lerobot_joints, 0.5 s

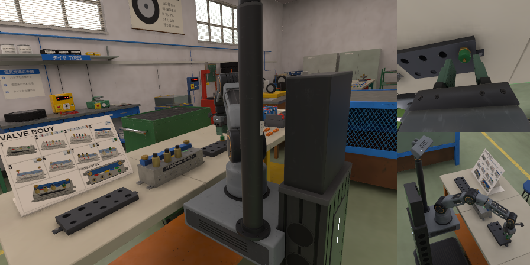R joints 45 46 67 0 66 -46, 468 -405 932, 0 0 -100, 2 -100 0, 38. Torso joints 465. Base. Camera -321 617 1262, 67 -70 -24, -73 -68 -7
{"j1.pos": 44.9, "j2.pos": 46.1, "j3.pos": 67.3, "j4.pos": 0.2, "j5.pos": 66.4, "j6.pos": -46.0, "grip.pos": 41, "t1.pos": 464.5, "forward.pos": 0.0, "left.pos": 0.0, "turn_left.pos": 0.0}

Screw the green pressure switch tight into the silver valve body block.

{"j1.pos": 44.8, "j2.pos": 48.7, "j3.pos": 68.5, "j4.pos": -0.2, "j5.pos": 62.3, "j6.pos": -45.8, "grip.pos": 41, "t1.pos": 464.6, "forward.pos": 0.0, "left.pos": 0.0, "turn_left.pos": 0.0}
